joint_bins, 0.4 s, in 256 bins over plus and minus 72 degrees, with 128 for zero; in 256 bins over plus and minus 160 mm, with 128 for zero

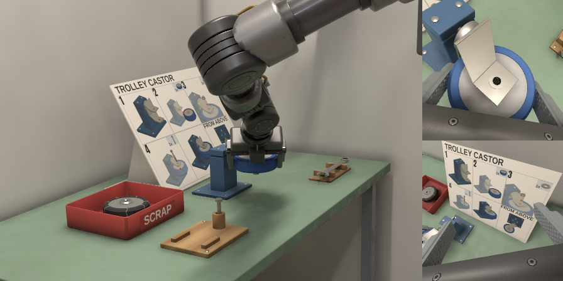R joints 122 -10 134 116 77 -25 -47, 604 -262 369, 66 39 -63, 54 -84 5, 110. L joints 64 28 -104 100 -17 -22 -107, 507 9 89, 31 -64 -70, -90 -43 0, 99. Torso joints 872. Base. Camera -53 1321 472, 44 -87 -22, -89 -45 -4

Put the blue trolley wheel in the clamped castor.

128 128 128 128 128 128 128 255 128 128 128 128 128 128 128 255 128 128 128 128
